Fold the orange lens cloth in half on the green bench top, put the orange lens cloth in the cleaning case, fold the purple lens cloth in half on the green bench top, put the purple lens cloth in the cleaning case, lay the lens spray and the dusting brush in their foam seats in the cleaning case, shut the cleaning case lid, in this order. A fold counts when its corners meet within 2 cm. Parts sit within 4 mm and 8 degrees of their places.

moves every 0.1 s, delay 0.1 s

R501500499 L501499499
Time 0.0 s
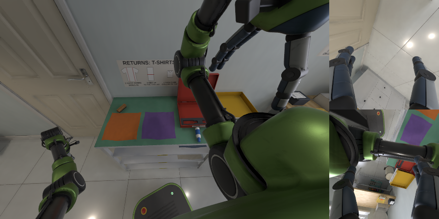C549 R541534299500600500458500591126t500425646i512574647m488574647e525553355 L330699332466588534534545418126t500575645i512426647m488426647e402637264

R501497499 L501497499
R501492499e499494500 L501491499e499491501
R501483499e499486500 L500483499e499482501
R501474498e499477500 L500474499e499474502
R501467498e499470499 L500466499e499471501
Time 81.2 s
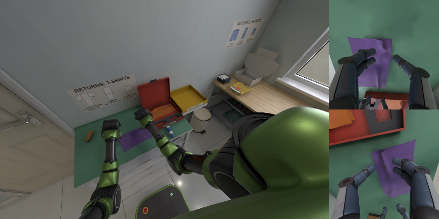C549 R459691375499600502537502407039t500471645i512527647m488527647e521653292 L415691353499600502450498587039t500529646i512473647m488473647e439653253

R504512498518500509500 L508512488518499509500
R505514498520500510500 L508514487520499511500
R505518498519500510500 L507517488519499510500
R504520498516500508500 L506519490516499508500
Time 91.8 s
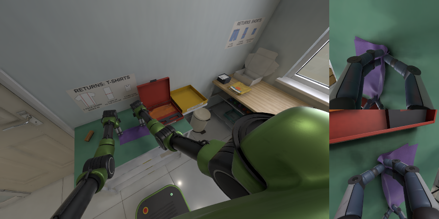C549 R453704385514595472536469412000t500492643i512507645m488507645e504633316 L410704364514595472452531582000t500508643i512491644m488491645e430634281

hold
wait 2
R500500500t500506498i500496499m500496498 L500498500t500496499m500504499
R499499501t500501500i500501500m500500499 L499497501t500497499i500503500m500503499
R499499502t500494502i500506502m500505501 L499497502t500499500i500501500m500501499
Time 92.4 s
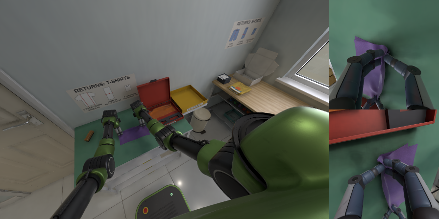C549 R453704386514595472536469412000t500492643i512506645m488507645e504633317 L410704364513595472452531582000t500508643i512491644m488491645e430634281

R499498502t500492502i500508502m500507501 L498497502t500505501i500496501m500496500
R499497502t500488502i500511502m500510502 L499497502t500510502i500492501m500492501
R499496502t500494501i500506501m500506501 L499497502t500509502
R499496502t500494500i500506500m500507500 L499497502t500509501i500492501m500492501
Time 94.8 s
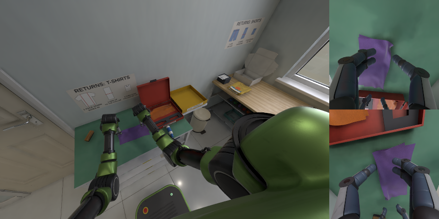C549 R454691384500600499538499407036t500473646i512526647m488526647e515648301 L411691363501600499450501587036t500527645i512474646m488474646e436648264

hold
hold
R502501498503500502500t500495500i500505500m500505500 L502501496503498502500t500505500i500495500m500495500
R503503496506500503500 L504504493506497504500
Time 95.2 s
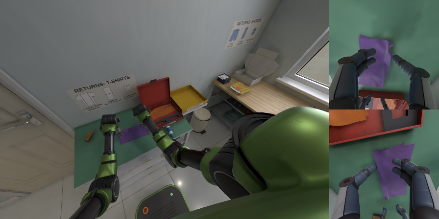C549 R455691383500600500538500407036t500473646i512526647m488526647e515648300 L411691362500600500450500587036t500527645i512474646m488474646e436649263

R506507494510500505500 L506507488510495507500
R508509492514500507500 L507509485514494509500
R510511491518500509500 L509512481517492510500
R511513490520501511500 L510514480519491511500
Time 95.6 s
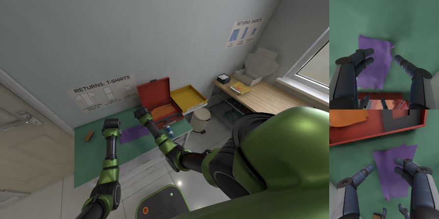C549 R456693382496600509538509408045t500468646i512531647m488530647e519652295 L412693360494599509447490584045t500532645i512470646m488469647e439653255

R511517491519500510500 L510517481518491511500
R509519492516500508500 L509520484515493510500
R506521495511500505500 L506521490510495507500
R503520497506500503500 L503520495
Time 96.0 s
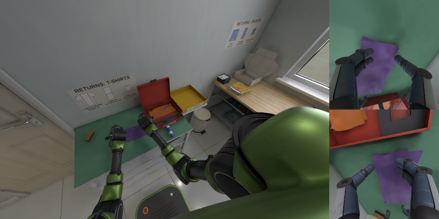C549 R458698381486595529535532412046t500468646i512531647m488531647e528658283 L414698355482595526441468574046t500532645i512469646m488469647e442658241

R501515498 L501514498
L500508499501500500500
hold
hold
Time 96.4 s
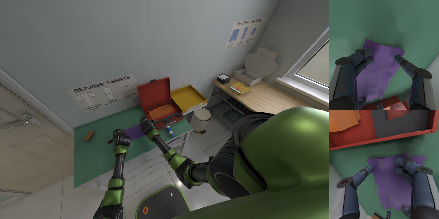C549 R459703380484593534534537414046t500468646i512531647m488531647e531659280 L415703354478593530441463571045t500532645i512469646m488469646e443659238

hold
Ri500501500
hold
Ri500502500 L500501499
R501500498500501500500 L500501499500501500500i500499501
R503500495500503500500 L500501498500503500500i500498501
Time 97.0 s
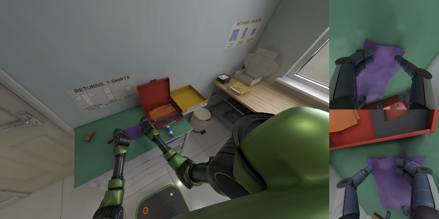C549 R459703380484593533534537414045t500468646i512530646m488531647e531659280 L415703354478593531441463571045t500532645i512470646m488469646e443659238

R505500490500505500500 L500501497500505500500
R507500485500507500500 L501501496500507500500
R508499482501508500500i500503501m500501500 L501501495500508500500
R509499481501509500500 L501501494500509500500i500497501m500499501
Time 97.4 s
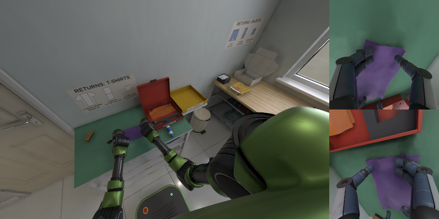C549 R460703377485593534529537412045t500468646i512530646m488530647e532659278 L415703353480593531445463575045t500532645i512470646m488469646e443659237

R508499482500508500500i500504501 L500501494500508500500
R507500484500507500500 L500501494500508500500i500496501
R505500488500506500500
Li500495501m500498500
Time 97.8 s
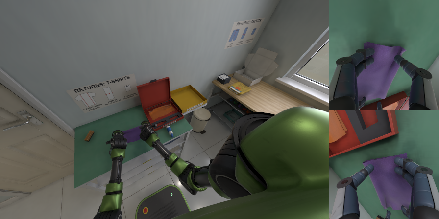C549 R463703372488593536522537410045t500468646i512530647m488531647e534660275 L415703352483593533451463579044t500532645i512471647m488470647e443660234

R502496497 L500497498
R501490499 L500491498500501500500m500497500
R499482502498499499500t500501500i500501500m500499500 L499483500498501499500t500496500i500503500m500504500
R495475506494497497500t500505499i500495499m500496499 L498476504495500497500
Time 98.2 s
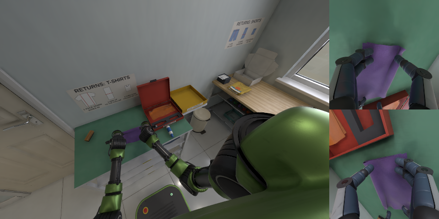C549 R464702370489593536520537409047t500468646i512532647m488531647e535660274 L415702352484593533453463580047t500532645i512467647m488469647e443660233

R491474512488494495500t500503500i500496500m500497500 L496474509489500495500t500499500i500503499m500501500
R486478518482492493500t500504500i500495500m500496500 L495477514483500492500t500497499i500504499m500503499
R484483521479491492500t500503500i500498500m500498500 L494482516480500490500t500498500i500502500m500502500
R483486521479491492500t500507498i500495499m500495499 L494485516480500490500t500496499i500503499m500504499
